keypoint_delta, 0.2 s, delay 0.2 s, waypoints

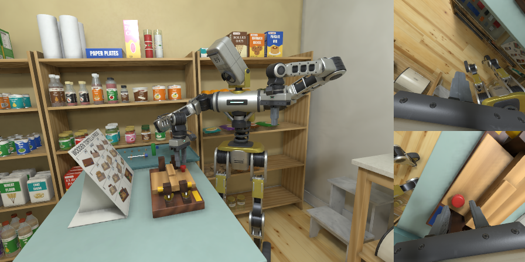R -90 338 921, 0 100 0, -47 0 -88, 42. L 319 152 847, 0 100 0, -66 0 75, 0. Base. Camera 439, -1 20 98, 100 4 0

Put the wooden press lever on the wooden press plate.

R444450533502499506491502512 L500500500500500500500500500 B500500500
